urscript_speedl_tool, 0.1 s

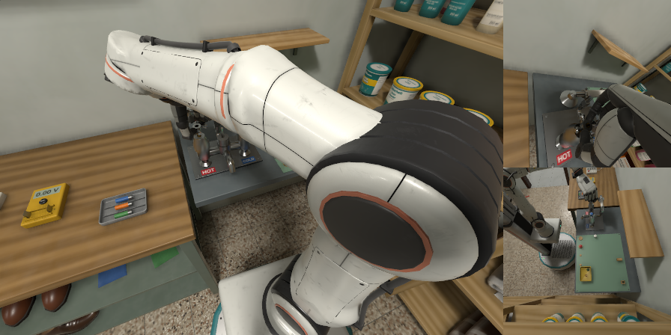R -160 400 505, 1 100 3, 40 -3 91, 11, tips 25 43 155, 25 85 156, 9 64 90, -14 61 80, -31 59 73. Base. Head -17 49. Camera 1416, 0 75 66, 100 0 0

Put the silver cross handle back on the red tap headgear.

speedl(in_tool([0.000, 0.000, 0.019, 0.00, 0.00, 0.00]), a=5)
rq_move(255)
set_thumb([0.000, 0.000, 0.000])
set_index([0.000, 0.000, 0.000])
set_middle([0.000, 0.000, 0.000])
set_ring([0.000, 0.000, 0.000])
set_little([0.000, 0.000, 0.000])
set_base([0.000, 0.000, 0.00])
set_head([0.00, 0.00])
